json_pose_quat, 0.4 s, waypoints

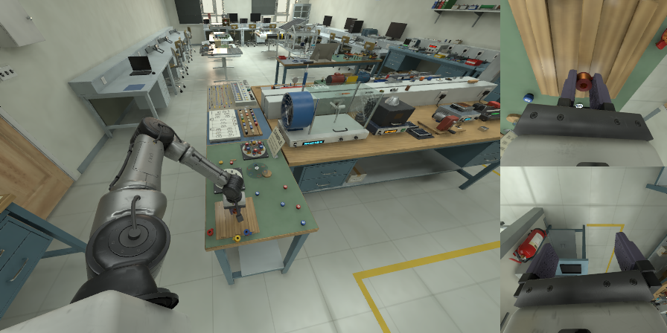R 363 -514 479, 0 0 -100, 0 100 0, 94. L 273 492 53, -1 -1 -100, -97 25 1, 24. Base. Head 69 45. Camera 189 76 751, 25 67 -70, 93 -36 0
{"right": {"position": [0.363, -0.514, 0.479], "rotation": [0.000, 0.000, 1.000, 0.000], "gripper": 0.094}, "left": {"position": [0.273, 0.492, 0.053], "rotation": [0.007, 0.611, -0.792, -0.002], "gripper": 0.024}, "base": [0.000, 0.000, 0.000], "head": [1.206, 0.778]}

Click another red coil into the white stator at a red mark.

{"right": {"position": [0.363, -0.514, 0.478]}, "left": {"position": [0.287, 0.556, 0.100], "rotation": [0.007, 0.381, -0.925, -0.003], "gripper": 0.000}}
